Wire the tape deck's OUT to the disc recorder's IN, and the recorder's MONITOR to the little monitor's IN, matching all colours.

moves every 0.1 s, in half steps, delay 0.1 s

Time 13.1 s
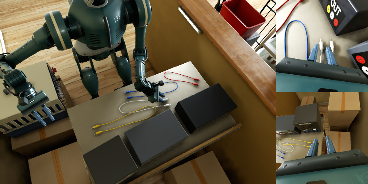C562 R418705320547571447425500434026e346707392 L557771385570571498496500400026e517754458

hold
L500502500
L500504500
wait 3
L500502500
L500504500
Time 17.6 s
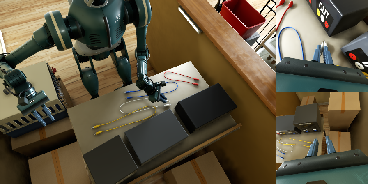C562 R418705320547571447425500434026e346707392 L557765378569570480473499404011e522754459

L450464456500552500500e521498503
L444472458500552503500
L443484459501552502500
L443492459501552502500
L448502460501550502500
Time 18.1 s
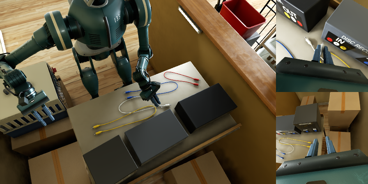C562 R418705320547571447425500434026e346707392 L543759367552571452431500427011e526753460

L454506460501548502500
L467508470500536500500
L479506481498522501500
L490504490498512501500
L497502497500504500500
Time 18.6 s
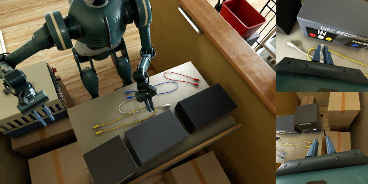C562 R418705320547571447425500434026e346707392 L535760360535571439414500450011e530753460

L500502500
hold
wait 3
L507506496
L518512493
L524518491500498500500
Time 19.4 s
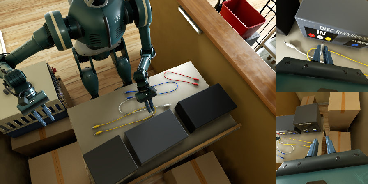C562 R418705320547571447425500434026e346707392 L537761359535571439414500450011e531753460

L525522490
L519520489
L511514488
L508506488
L508502488
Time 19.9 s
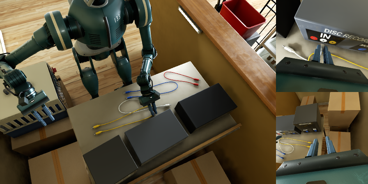C562 R418705320547571447425500434026e346707392 L541766356536571440414500449011e532752460

L507500489
L506500492
Le508496494
hold
L502500499
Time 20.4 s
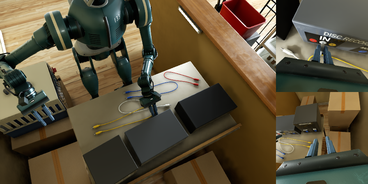C562 R418705320547571447425500434026e346707392 L542765355536571440414500449011e533752458

hold
L503500497
L503500495
L505500491
L508498488499500498500
L509498485496500498500
L510498484
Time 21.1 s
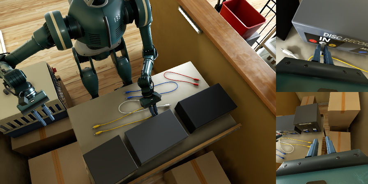C562 R418705320547571447425500434026e346707392 L542765354536572440414500449011e534751457

L510498484
L508498488
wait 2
L508498485
L508498485495500497500
L510498484
L512498483
